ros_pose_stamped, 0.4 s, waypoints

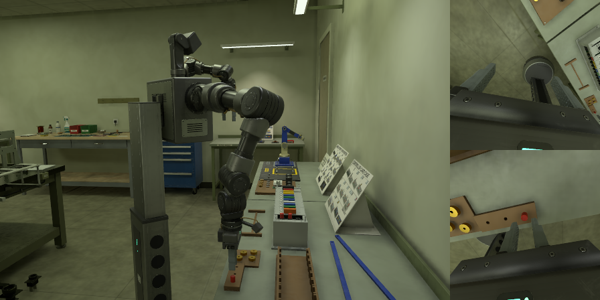R -21 -587 79, 0 1 -100, -62 -78 -1, 26. L 520 360 478, 0 0 -100, 0 -100 0, 110. Base. Camera -549 -1492 605, 48 86 -15, 87 -49 -2
right_pose: {position: {x: -0.0214, y: -0.5871, z: 0.0793}, orientation: {x: -0.944, y: 0.330, z: -0.001, w: 0.004}}
right_gripper: {position: 0.0263}
left_pose: {position: {x: 0.5204, y: 0.3599, z: 0.4783}, orientation: {x: -1.000, y: 0.000, z: 0.000, w: 0.000}}
left_gripper: {position: 0.1100}
base: {forward: 0.0000, left: 0.0000, turn_left: 0.000}

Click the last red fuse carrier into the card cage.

right_pose: {position: {x: -0.0211, y: -0.5844, z: 0.0320}, orientation: {x: -0.944, y: 0.330, z: -0.001, w: 0.002}}
left_pose: {position: {x: 0.5203, y: 0.3613, z: 0.4778}, orientation: {x: -1.000, y: -0.001, z: 0.000, w: 0.000}}
base: {forward: 0.0000, left: -0.0001, turn_left: 0.000}
